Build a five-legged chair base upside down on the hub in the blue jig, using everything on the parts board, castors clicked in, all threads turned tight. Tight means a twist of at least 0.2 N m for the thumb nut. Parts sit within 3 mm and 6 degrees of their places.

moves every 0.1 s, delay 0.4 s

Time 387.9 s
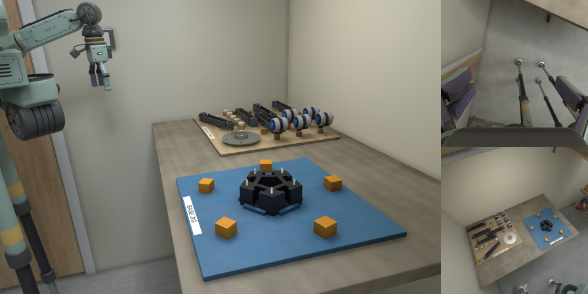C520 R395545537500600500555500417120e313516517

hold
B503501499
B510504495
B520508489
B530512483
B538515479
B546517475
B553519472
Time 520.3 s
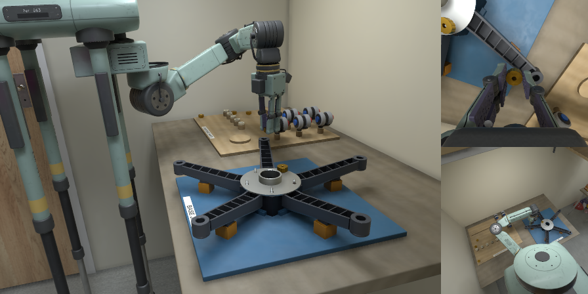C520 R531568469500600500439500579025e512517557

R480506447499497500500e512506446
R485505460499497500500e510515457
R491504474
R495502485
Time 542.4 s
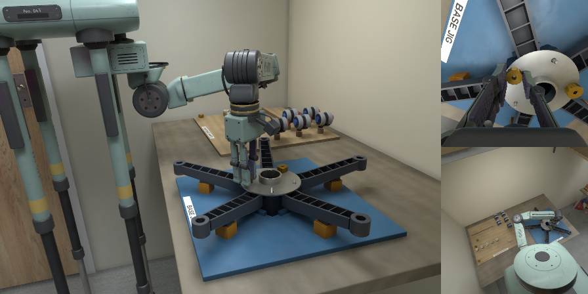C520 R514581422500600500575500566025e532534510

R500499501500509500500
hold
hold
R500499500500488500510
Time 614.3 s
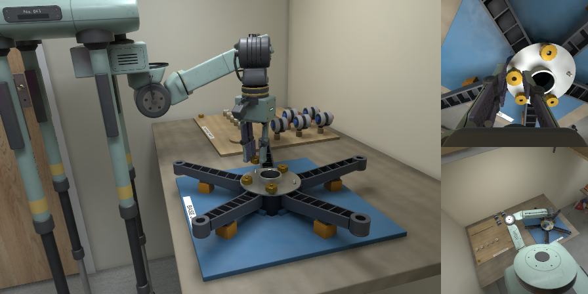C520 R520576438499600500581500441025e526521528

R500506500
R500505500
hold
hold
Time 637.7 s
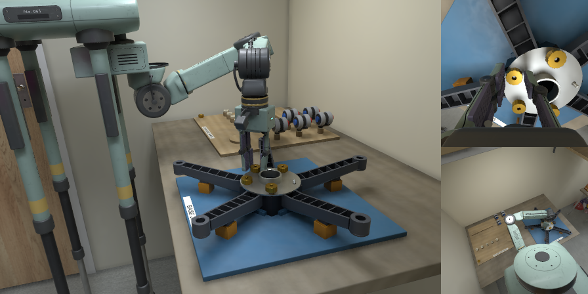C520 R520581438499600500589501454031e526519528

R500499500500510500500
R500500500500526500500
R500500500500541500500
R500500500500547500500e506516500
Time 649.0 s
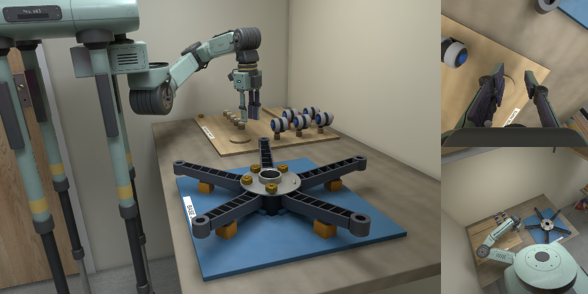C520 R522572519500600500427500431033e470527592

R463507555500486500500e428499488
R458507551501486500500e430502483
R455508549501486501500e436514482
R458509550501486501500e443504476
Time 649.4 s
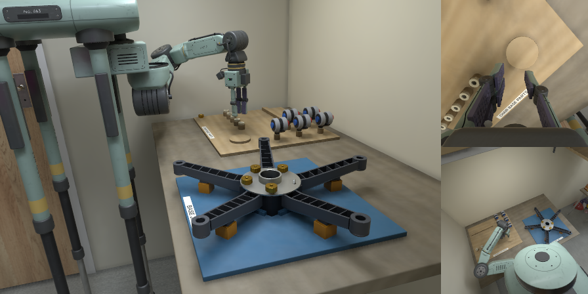C520 R512574547500600500444500417033e438529597

R463509551501486501500e453495474
R469509557501486500500e466502480
R477510559501487500500e482508490
R481511564501486501500e491508496
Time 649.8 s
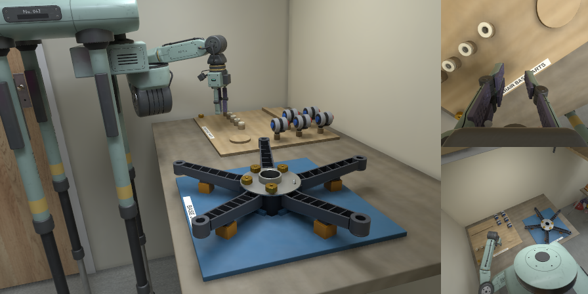C520 R494577570500600499463500407033e407533590

R484510564501486501500e499507501
R487509557501488500500e503505503
R489508550501489500500e506505505
R493506536501492500500e507502505
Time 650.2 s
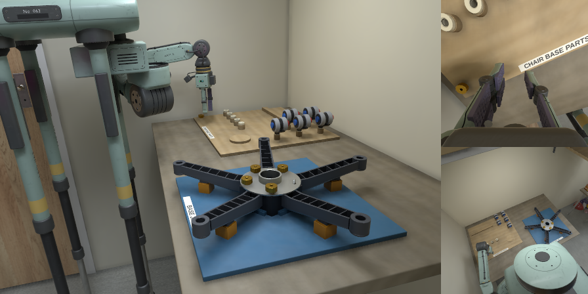C520 R480581594500600500483500401033e392534581

R497504521501496500500
R499502510501498500500
R501500503
hold
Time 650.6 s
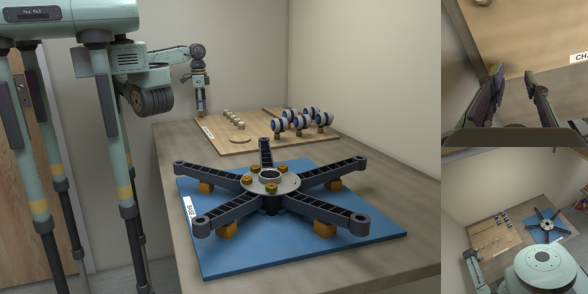C520 R473585620500600499502499400033e392537582

hold
hold
hold
R501504500500500500505
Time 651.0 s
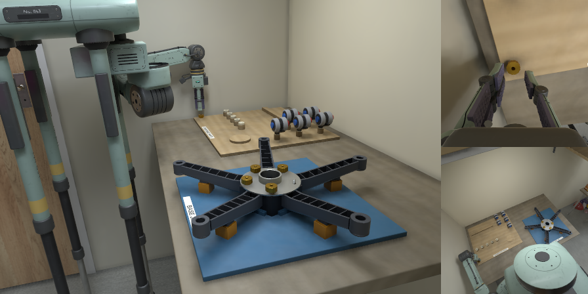C520 R472586625500600500507500400033e393537583

R501509501
R501516501
R501519500
R500516500
R500510500
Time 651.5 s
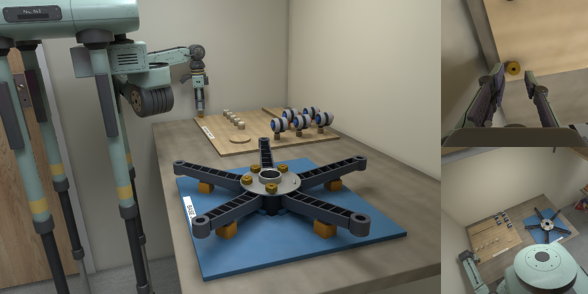C520 R472587625500600500507500400033e393537583

hold
hold
R500500500
hold
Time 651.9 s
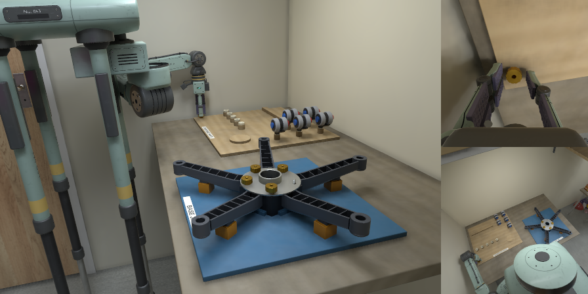C520 R472594626500600500507500400038e393541584

R500500500500500500462
hold
hold
hold
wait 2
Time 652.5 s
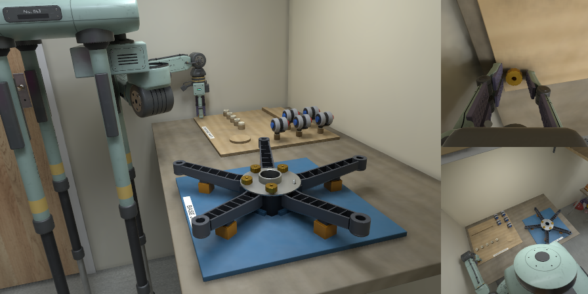C520 R472595626500600500507500400038e393542584

hold
hold
hold
R500497500
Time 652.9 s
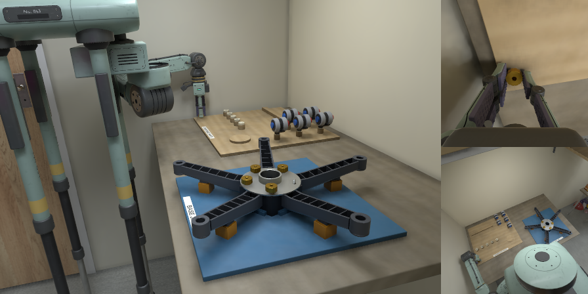C520 R472595626500600500507500400025e393542584

R500494499
R502489492
R506486483e498488497
R511484469
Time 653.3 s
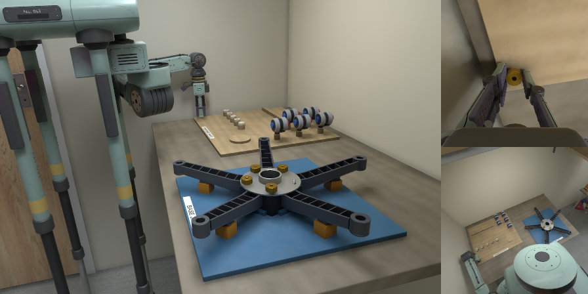C520 R472595626500600500507500400025e393542584

R515484455
R518486445e499489498
R520488440e504486500
R521488437499499500500e510485503
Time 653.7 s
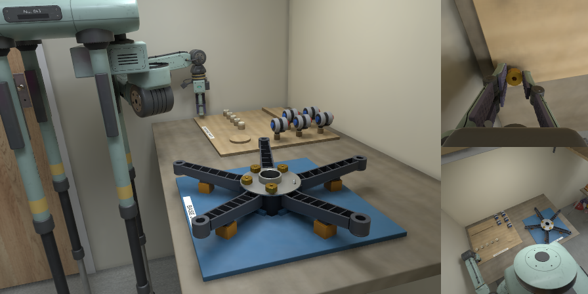C520 R473591622500600500507500400025e392539583

R522489438e516486507
R527489439e526483511
R532489444e537481514
R538489447e547478515
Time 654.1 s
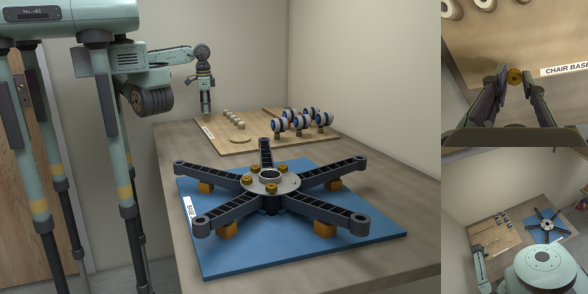C520 R481585599500600501507501400025e393534582

R542490447e556476514
R542490446499499499500e566489515
R540490444e568495513
R534491442e570500508
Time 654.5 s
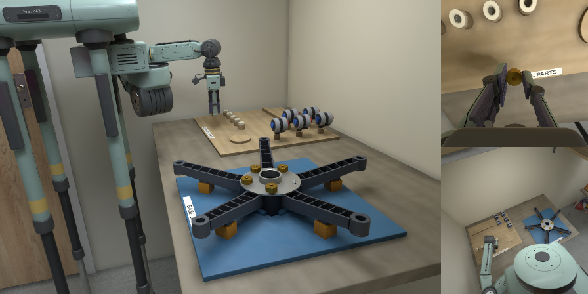C520 R493580573499600501507501400025e404526587

R528491441e568497500
R522492438e568499495
R517492436e569500489
R512493434499499500500e571503483
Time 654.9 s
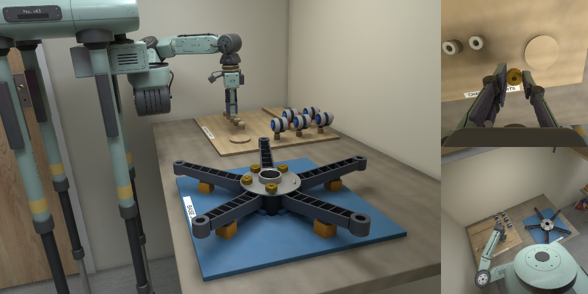C520 R511575550499600501508501400025e432519593

R506494433e566498475
R500496434e562499470
R498497433e564503463
R501499433e562503456
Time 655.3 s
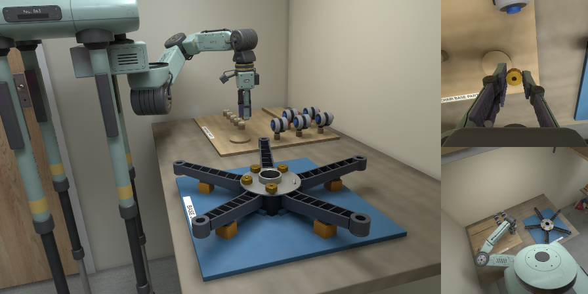C520 R521572523500600501508501400025e462518591

R505501435e554499450
R511502434499499499500e553505444
R516502435e546505441
R520503436e536500440
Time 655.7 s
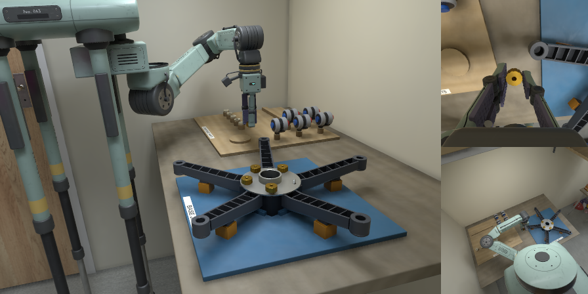C520 R522570493500600501509501400025e492517577

R521503436e528498438
R522504437e522499439
R522504437e517501439
R520503444499499499500e512504445
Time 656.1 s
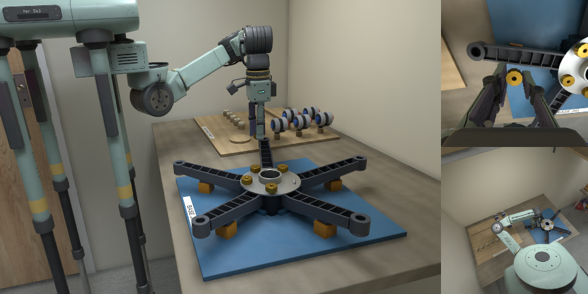C520 R526570464500600501510501401025e515518553

R517503451e507504451
R513502466e503502467
R509501480
R506500491
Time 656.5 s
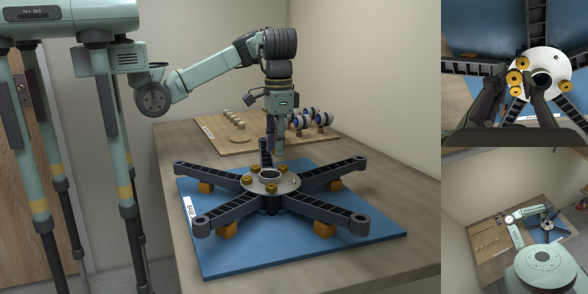C520 R535572437499600501510501401025e526518526

hold
hold
hold
R500501500
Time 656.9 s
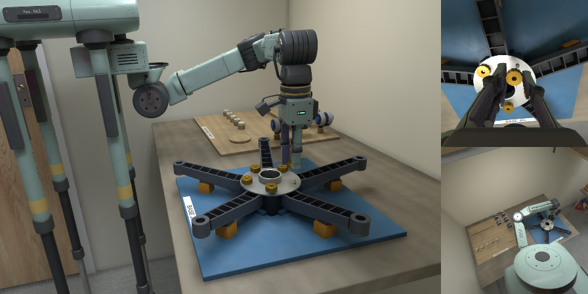C520 R541573421500600500511500401025e528519510

R500503500
R500506500
R500508500
R500509500
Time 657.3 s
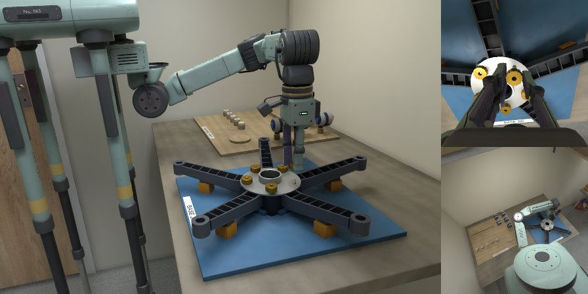C520 R541573420500600500511500401025e528519509

R500509500
R500509500
R500509500
R500508501
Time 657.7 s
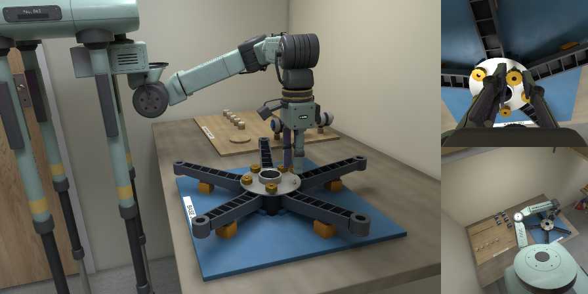C520 R541575420500600500511500401025e528521509

R500505501
R500502500
hold
hold
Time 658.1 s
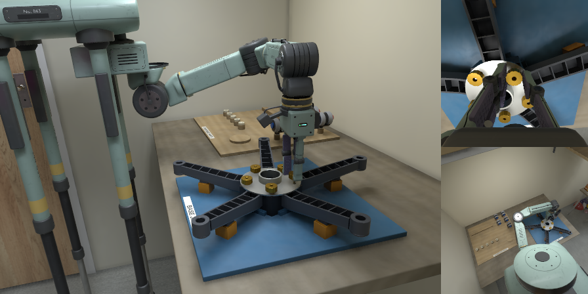C520 R541580420500600500511500401025e529523509

R500500500500512500506
R500500500500525500500e501503500
R500500500500537500500
R500500500500547500500e502508500
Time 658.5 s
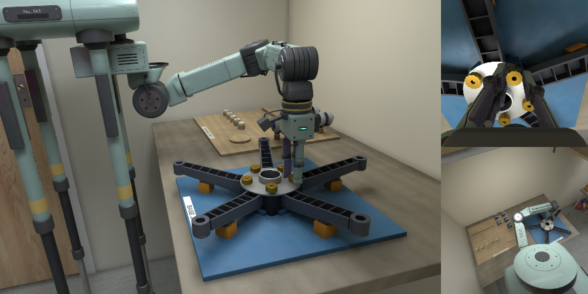C520 R541581420500600500511500401025e529524510

R500500500500550500500
R500500500500552500500e503510498
R500500500500552500500
R500500500500552500500e502508500
